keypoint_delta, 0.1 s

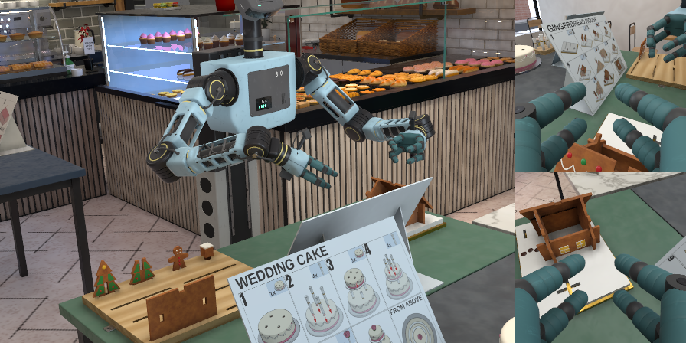R 159 538 1776, 82 53 21, 25 0 -97, 24, tips 19 -20 131, 19 20 131, -19 20 131, -19 -20 131. L 392 525 1921, -45 14 -88, -89 0 46, 23, tips 18 20 131, 19 -20 131, -19 -20 131, -19 20 131. Base. Camera 736, -1 28 96, 100 5 0

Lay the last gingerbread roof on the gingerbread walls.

R500500500499500504501500496t500501500i500501500m500501500r500500500 L500500500496500502504500498i500500500m500500500r500500500 B511446472
